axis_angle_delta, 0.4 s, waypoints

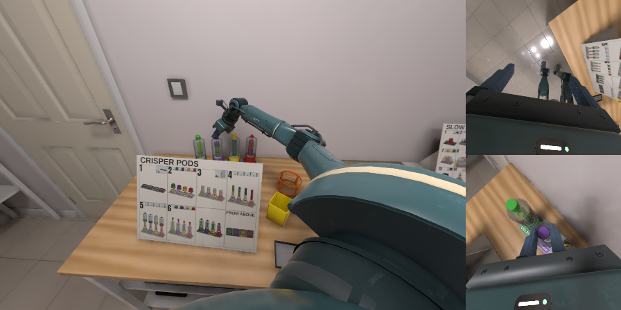R 663 -443 203, 59 16 -79, 27 -96 1, 24. L 472 236 384, 0 0 -100, 0 -100 0, 110. Base. Head -41 36. Camera 95 -57 570, 61 -53 -58, -66 -75 0

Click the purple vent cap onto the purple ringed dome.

right position: 0.0 0.0 -1.5; rotation: -0.15 0.99 0.06 0.5; gripper: 1.4
left position: 0.1 0.0 0.0
base: 0.0 0.0 0.0
head: -0.1 0.0
